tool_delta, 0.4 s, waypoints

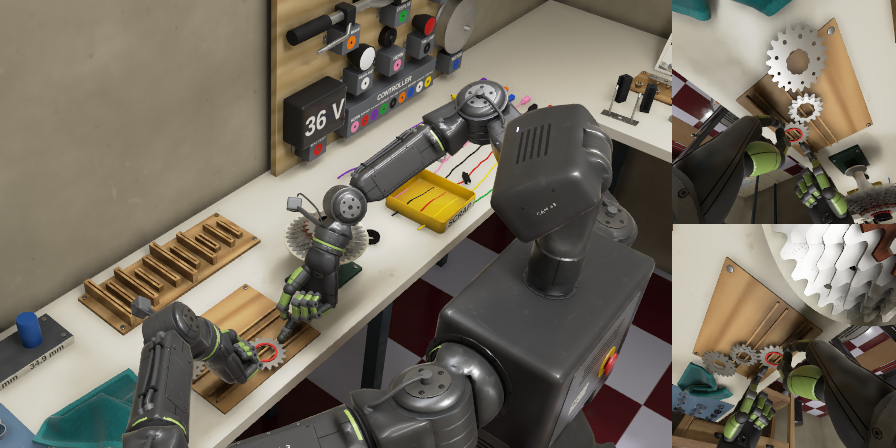R -44 983 949, -60 21 -77, 24 97 8, 0, tips 33 78 95, 29 110 122, 5 41 64, -10 37 59, -22 37 54. L -79 983 904, 64 22 74, 5 -97 24, 0, tips 33 -78 94, 29 -110 121, 5 -40 64, -10 -38 59, -22 -38 55. Base. Camera 1067, 3 63 77, 100 -5 0

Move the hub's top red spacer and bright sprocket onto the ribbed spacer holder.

R500502500501500500500t500500500i499494501m500499500r500500501l500500500 L500498500499500500500t500500500i500506502m500500500r500500500l500500501 B500500500
